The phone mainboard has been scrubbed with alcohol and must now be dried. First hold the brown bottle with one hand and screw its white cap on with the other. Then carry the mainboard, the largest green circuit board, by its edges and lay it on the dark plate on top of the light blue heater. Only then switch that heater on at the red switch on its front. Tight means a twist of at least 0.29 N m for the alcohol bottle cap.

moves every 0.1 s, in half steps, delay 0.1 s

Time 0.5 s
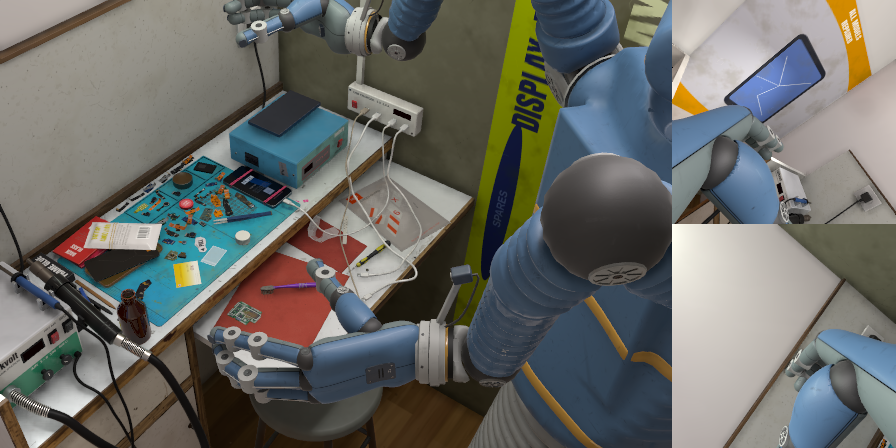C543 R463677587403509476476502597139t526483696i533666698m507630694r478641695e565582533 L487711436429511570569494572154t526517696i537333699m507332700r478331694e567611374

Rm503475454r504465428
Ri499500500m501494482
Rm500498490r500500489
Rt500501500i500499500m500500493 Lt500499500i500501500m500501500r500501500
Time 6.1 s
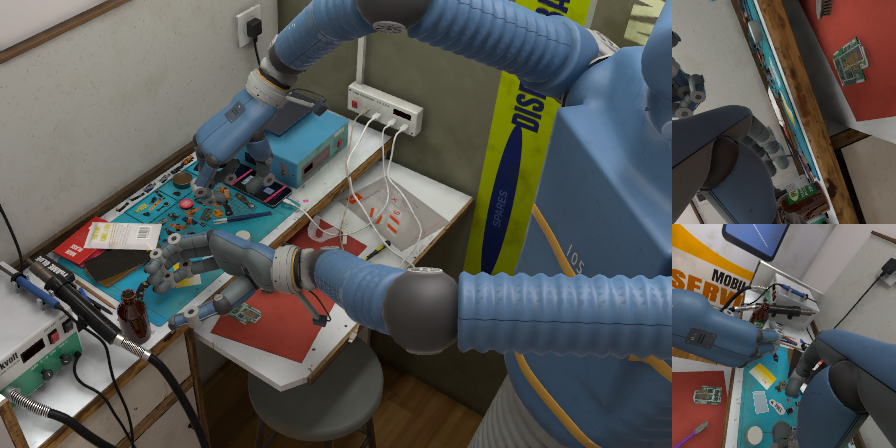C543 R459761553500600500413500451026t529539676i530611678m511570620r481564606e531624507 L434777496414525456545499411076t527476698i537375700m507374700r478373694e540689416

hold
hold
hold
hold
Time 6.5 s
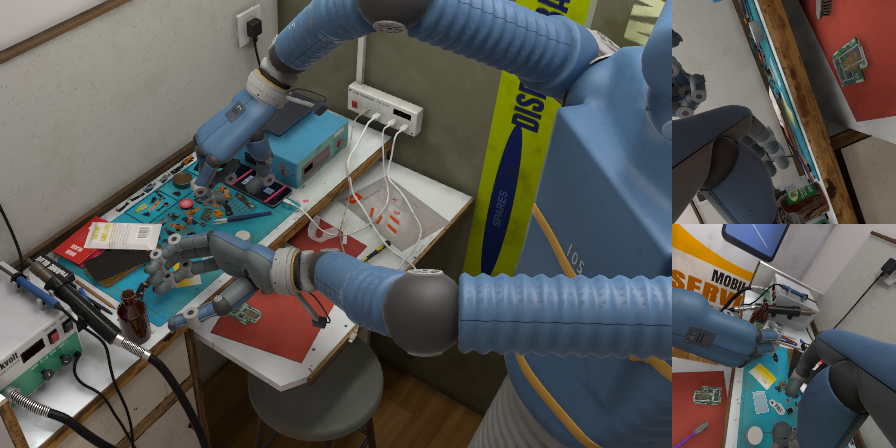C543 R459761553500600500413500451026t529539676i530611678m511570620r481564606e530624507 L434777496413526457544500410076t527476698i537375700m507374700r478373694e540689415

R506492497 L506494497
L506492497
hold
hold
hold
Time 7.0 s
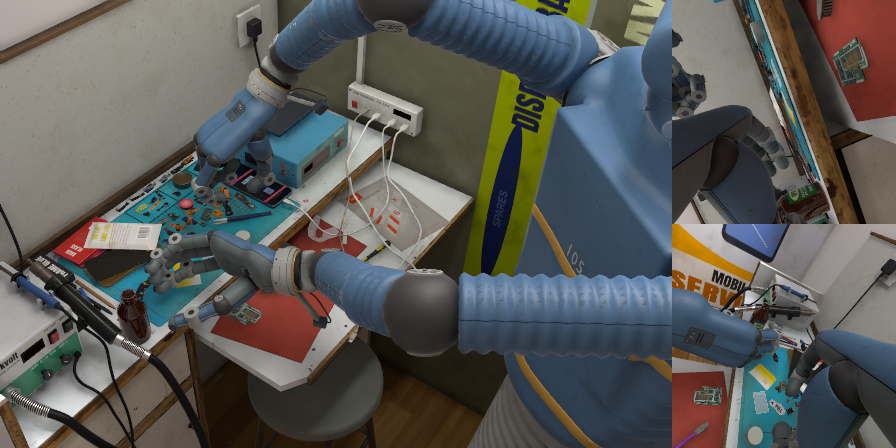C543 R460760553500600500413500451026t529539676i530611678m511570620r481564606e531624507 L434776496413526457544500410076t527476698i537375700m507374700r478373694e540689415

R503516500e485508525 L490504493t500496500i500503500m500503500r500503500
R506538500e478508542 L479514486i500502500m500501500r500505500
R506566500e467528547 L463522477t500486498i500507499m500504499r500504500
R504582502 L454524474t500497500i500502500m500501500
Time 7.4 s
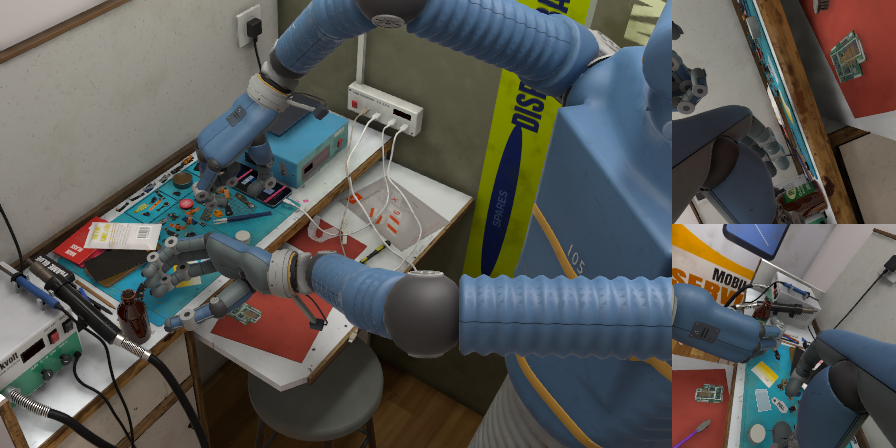C543 R460764553500600500413500451026t529539676i530611678m511570620r481564606e530624509 L431778494414526457545500410070t527473698i537377700m507376699r478377694e540690415

R506584503 L454520474t500488498i500508499m500505499
R507578502 L459514476t499505501i500499501m500501501
R506562500 L468506480
R504552499 L478502485t500505501i500499501m500502501r500503500
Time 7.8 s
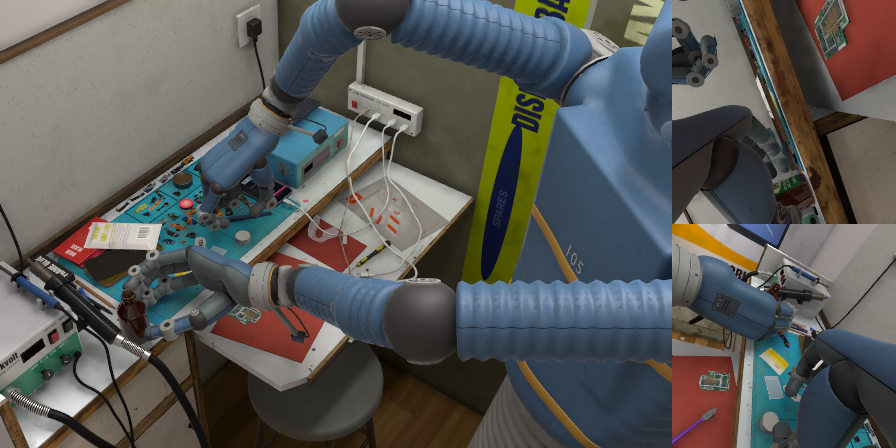C543 R460779554500600500413500451026t529539676i530611678m511570620r481564606e524631514 L423782490414526457545499411060t526466697i537381700m507379699r478378694e540694415

R504538499 L484502488m500503500
R504530499 L488502490
R504522499 L493500493t500499500
R503516497
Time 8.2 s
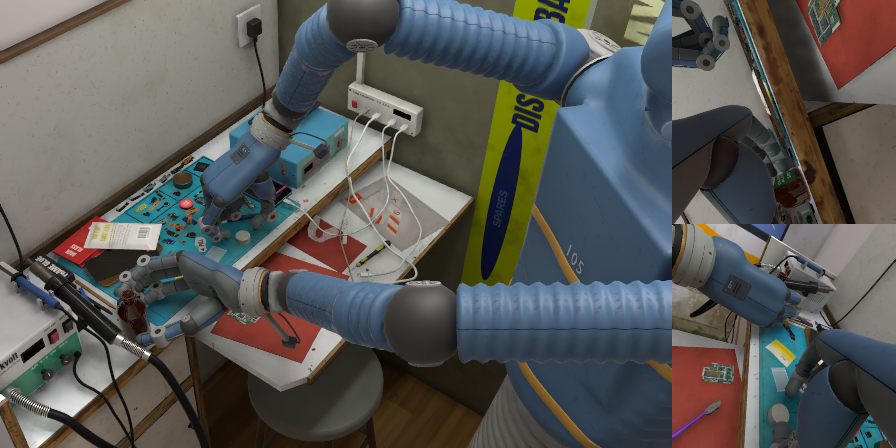C543 R460788554500600500413500451026t529539676i530611678m511570620r481564606e520638516 L419783488413526457544500410062t526469698i537382700m507381700r478380694e541695416

R503508497
R501500499
hold
Lt500496500i500506500m500505500r500504500
Lt500495500r500505500
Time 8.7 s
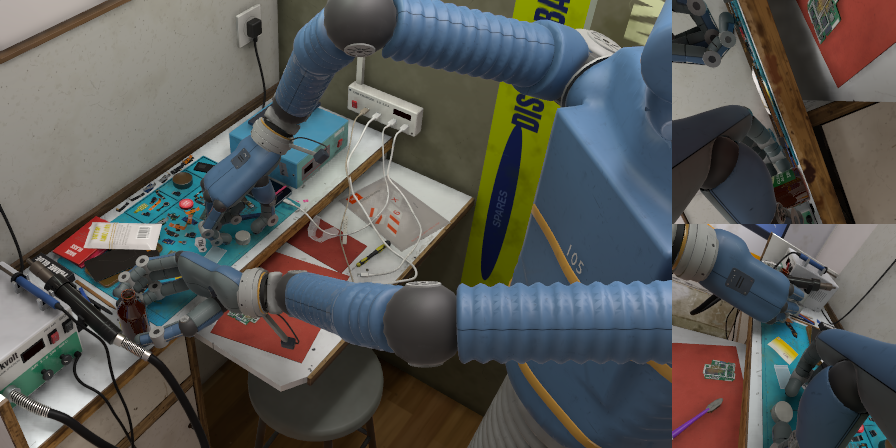C543 R460789554500600500413500451026t529539676i530611678m511570620r481564606e520639516 L419783488413526457544500410062t526469698i537382700m507381700r478380694e541695415

Li500507500m500505500r500505500
Lt500496500i500507500m500505500r500505500
Lt500496500i500502500m500505500r500505500
Lt500501500m500505500r500505500
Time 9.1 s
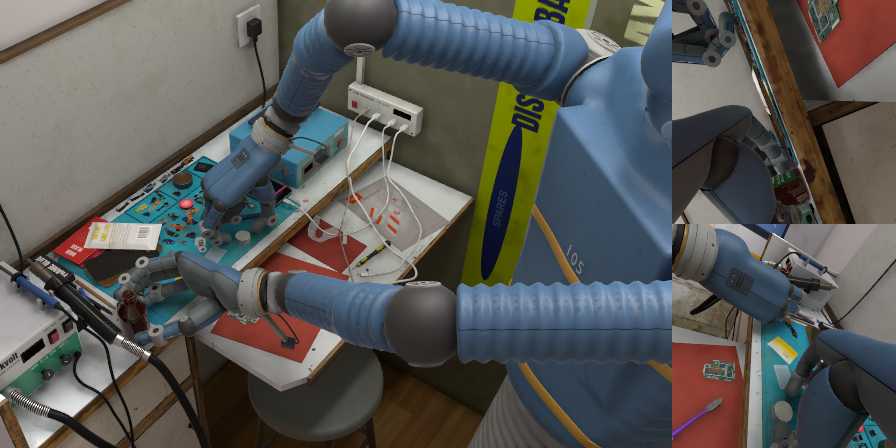C543 R460789554500600500413500451026t529539676i530611678m511570620r481564606e520639516 L419783488413526457544500410050t527465698i537389700m507388700r478386694e541695415

Lm500506500r500505500
Lt501488498i500510498m500503499r500507500
Lt502473494i500516496m500505497
Lt503463491i500520495m500507497r500504499
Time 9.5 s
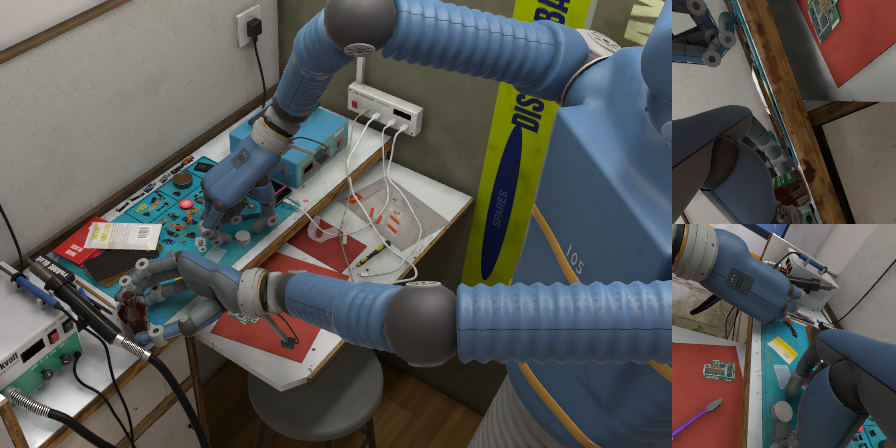C543 R460789554500600500413500451026t529539676i530611678m511570620r481564606e520639516 L419783488413526457544500410047t527464698i537392700m507392700r478394694e541695415

Lt502465491m500508497r500505498
Li500520495m500509497
hold
hold
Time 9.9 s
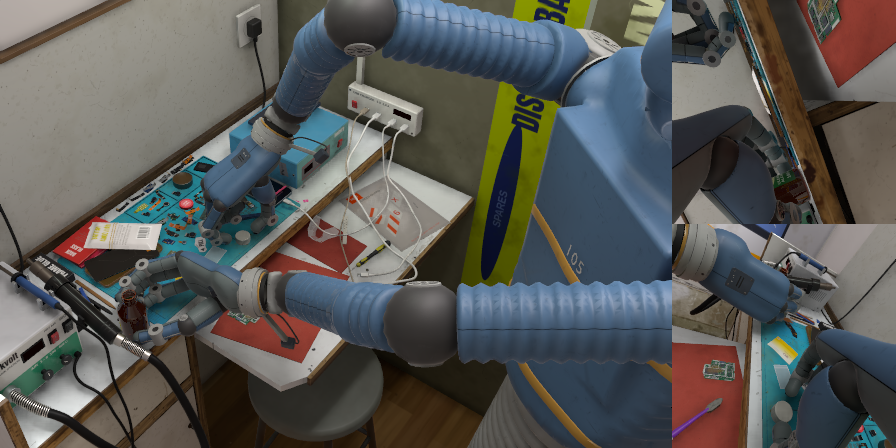C543 R460789554500600500413500451026t529539676i530611678m511570620r481564606e520639516 L419783488413526457544500410044t527462698i537392700m507392699r478395693e541695415

R503500497
R503504497
R503508497
R503510500
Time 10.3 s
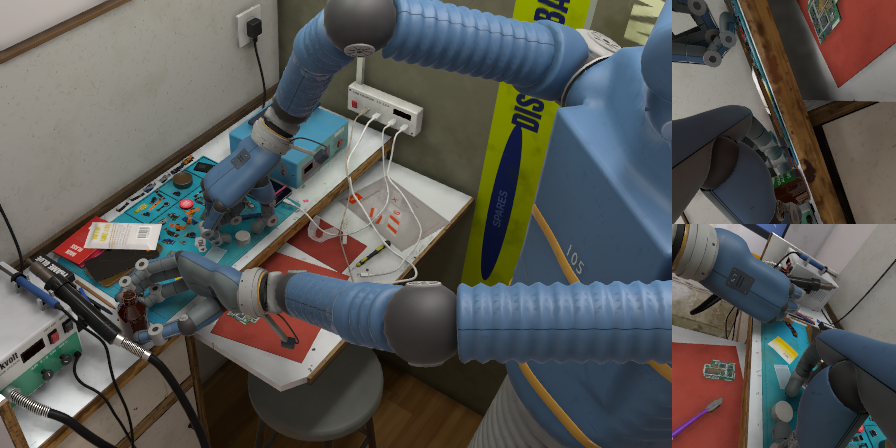C543 R460790554500600500413500451026t529539676i530611678m511570620r481564606e520640516 L419783488413526457544500410044t527462698i537392700m507392699r478395693e541695415

R503510500e490526501
R503510500
R503496497
R504494499i500501501
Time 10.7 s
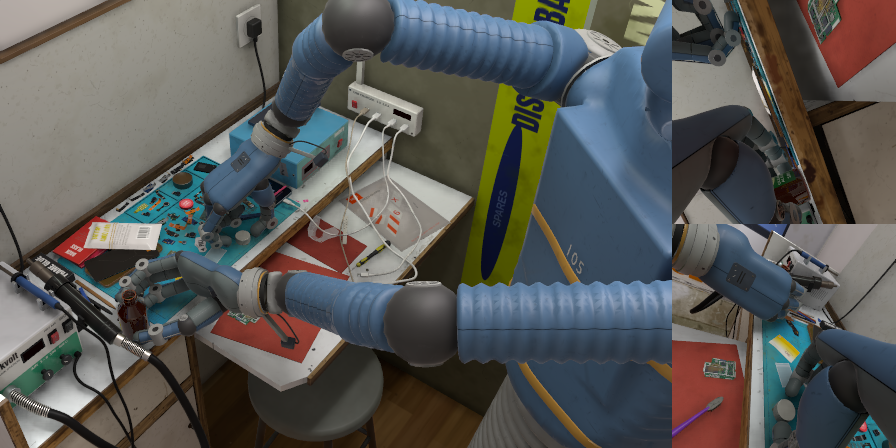C543 R460791554500600500413499451025t529539676i531610678m511570620r481564606e519642516 L419783488413526457544500410044t527462698i537392700m507392699r478395693e541695415

Ri500502501
hold
hold
hold
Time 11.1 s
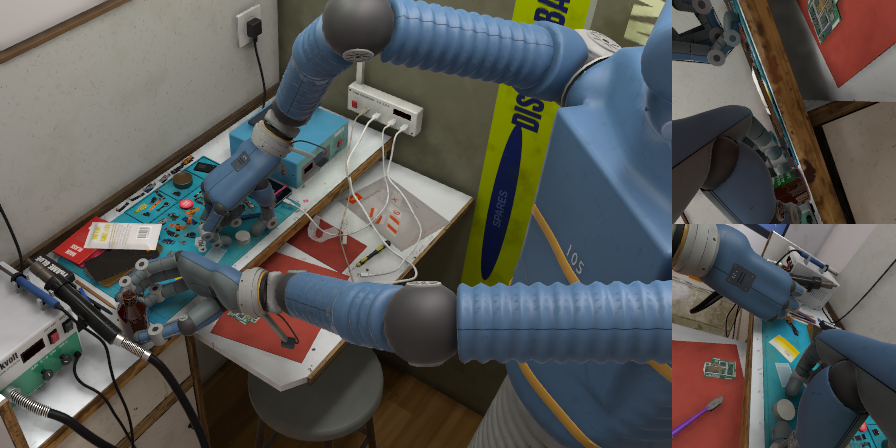C543 R460791554500600500413500451026t529539676i531611678m511570620r481564606e519641516 L419783488413526457544500410044t527462698i537392700m507392699r478395693e541695416

Ri500499500
Rt500504500i500495500
hold
Ri500495500
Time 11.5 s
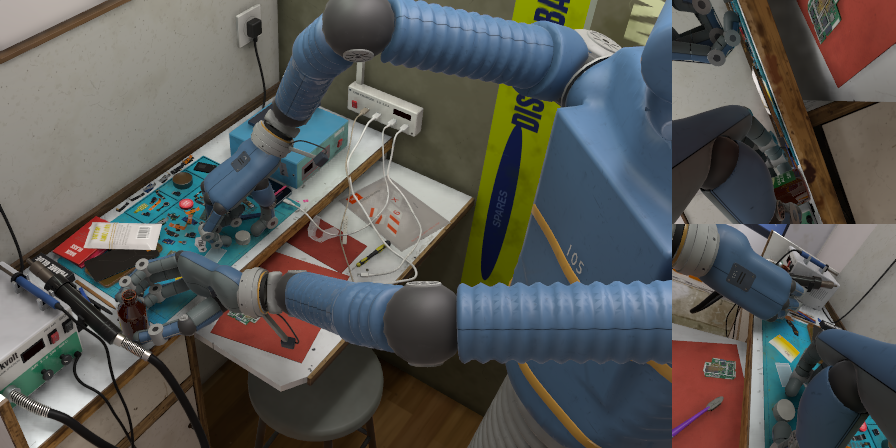C543 R460791554500600500413500451025t529539676i531610678m511570620r481564606e519641516 L419783488413526457544500410044t527462698i537392700m507392699r478395693e541695415

Rt501506500i501495500
Rt500505500i500495500
Rt500504500i500495500
Rt500502500i501495500
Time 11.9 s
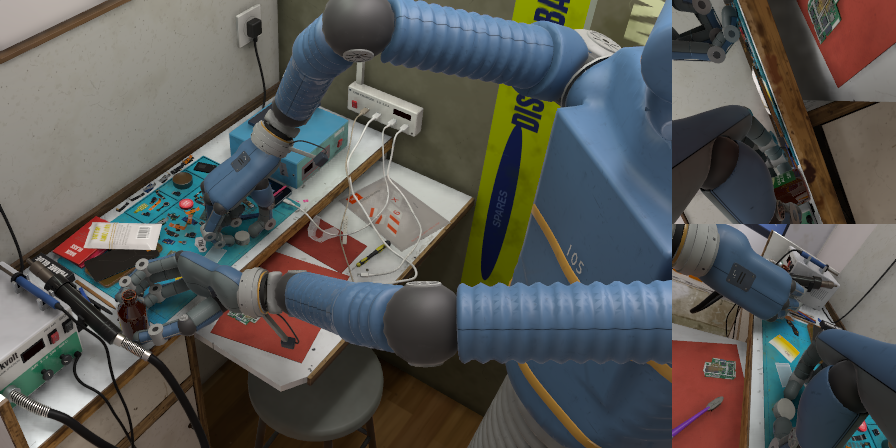C543 R460791554500600500413500451015t530546676i531603678m511570620r481564606e519641516 L419783488413526457544500410044t527462698i537392700m507392699r478395693e541695415

Rt500498500i500499500
Rt500501499i500497499m500500498r500500498
Rt501504498i501495498m500499495r500500495
Rt501507498i501493497m500499495
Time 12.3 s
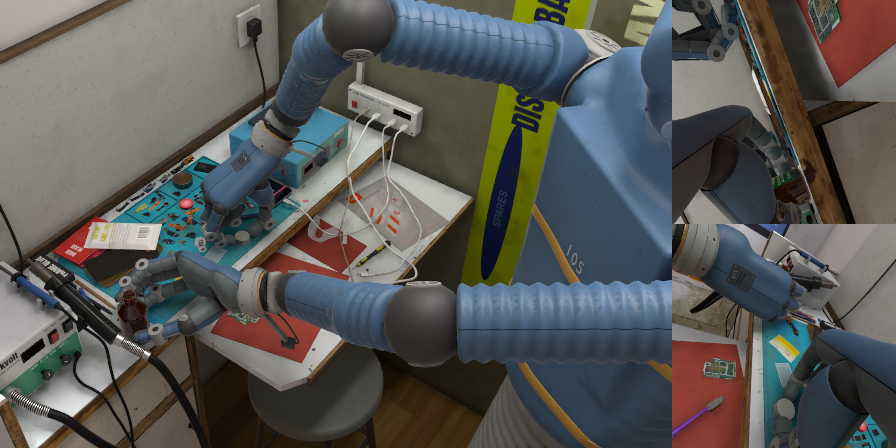C543 R460791554500600500413500451014t529546676i532601679m511570619r481564606e519641516 L419783488413526457544500410044t527462698i537392700m507392699r478395693e541695415

Rm500500495r500500495
Rt501508498i501492497m500500495r500500495
Rm500500495r500501495
Rm500500495r500501496
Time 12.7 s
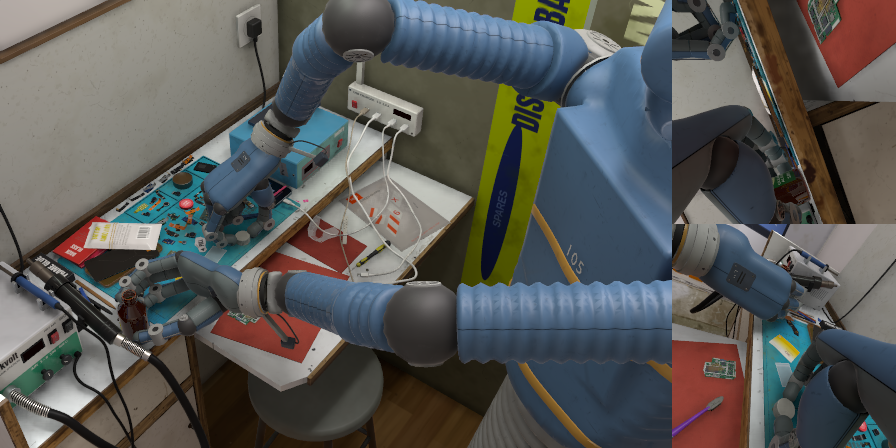C543 R460791554500600500413500451011t530547676i532599678m511570612r481565599e519641516 L419783488413526457544500410044t527462698i537392700m507392699r478395693e541695415

Rt500508498m500500495r500501496
Rm500500495r500501496
Rm500500495r500501496
R504484499
